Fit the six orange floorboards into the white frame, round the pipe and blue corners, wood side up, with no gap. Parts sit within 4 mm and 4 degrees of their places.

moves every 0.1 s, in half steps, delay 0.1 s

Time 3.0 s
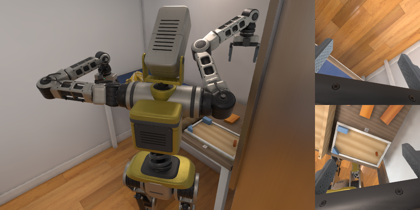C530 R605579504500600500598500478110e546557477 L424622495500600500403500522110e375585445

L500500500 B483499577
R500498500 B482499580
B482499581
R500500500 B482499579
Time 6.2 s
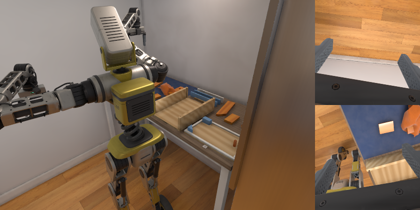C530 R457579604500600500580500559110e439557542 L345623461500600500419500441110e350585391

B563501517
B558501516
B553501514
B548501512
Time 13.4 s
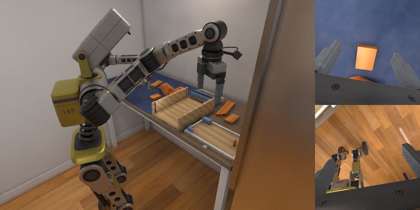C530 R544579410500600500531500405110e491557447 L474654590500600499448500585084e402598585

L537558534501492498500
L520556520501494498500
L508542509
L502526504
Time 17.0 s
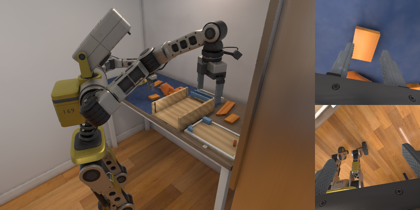C530 R544579410500600500531500405110e491557447 L479659596500600501439499579045e408602584

L464464481497488500466
hold
hold
L508506503500502500540
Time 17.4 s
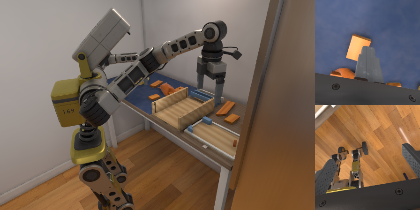C530 R544579410500600500531500405110e491557447 L471649592500600500432500573000e400597585

L517514507500506500540
L533532516500510500540
L545548523500512500540
L545566523502512501529
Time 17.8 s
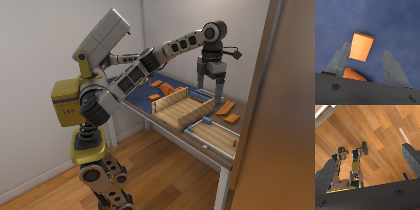C530 R544579410500600500531500405110e491557447 L475652594500600500435500576055e404599585

L536578519502510501500
L522574511500506500500
L508560506
L502542501
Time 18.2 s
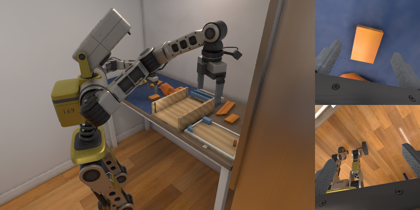C530 R544579410500600500531500405110e491557447 L483667598499600500441500581084e413606583

L500526500
L500512500
hold
hold
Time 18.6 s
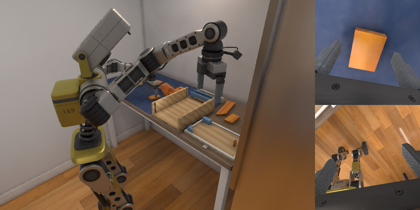C530 R544579410500600500531500405110e491557447 L483674598499600500441500581084e414608583

L500506500500502500500
L502516501
L502524501
L502528501501500498500
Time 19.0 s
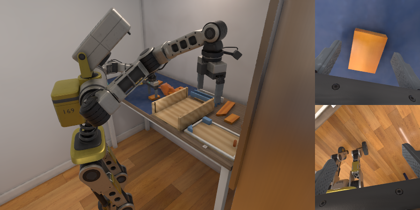C530 R544579410500600500531500405110e491557447 L483676598500600500442500581084e414608582

L500524503
L502516501
L500506500500502500500
L500502500
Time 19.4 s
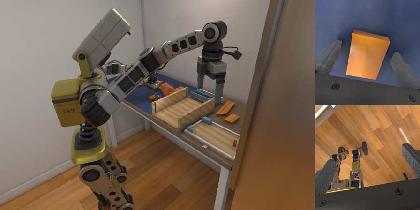C530 R544579410500600500531500405110e491557447 L484680598500600500442500581084e415610582

hold
L500500500500500500460
L500500500500500500460
L500500500500500500460
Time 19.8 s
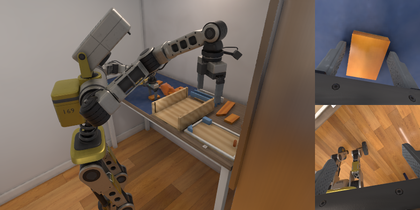C530 R544579410500600500531500405110e491557447 L484680599500600500442500582057e415610582

L500500500500500500490
L500500500500500500490
L500500500500500500490
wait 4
L500488500
L500472500
L498448499500498500500
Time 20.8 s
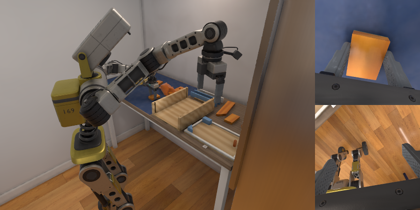C530 R544579410500600500531500405110e491557447 L484679599500600500442500582055e415610582

L492426497500496500500
L478410489500492500500
L461402479500488500500
L439412468499480502500
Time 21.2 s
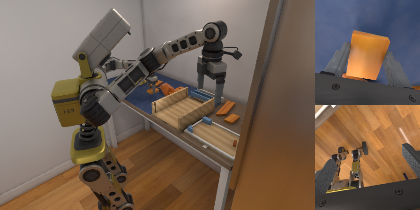C530 R544579410500600500531500405110e491557447 L480662597500600501439500579055e411605584

L427426461499476502500
L426440458499476502500
L432448460499478502500
L444460469497482500500
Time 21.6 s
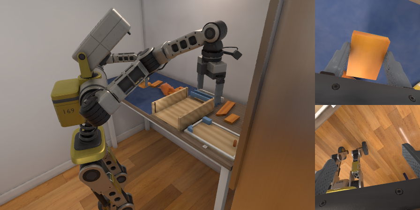C530 R544579410500600500531500405110e491557447 L466647589500600501427499568055e395595584

L456470475497486500500
L470480483499490502500
L483486490500494500500
hold
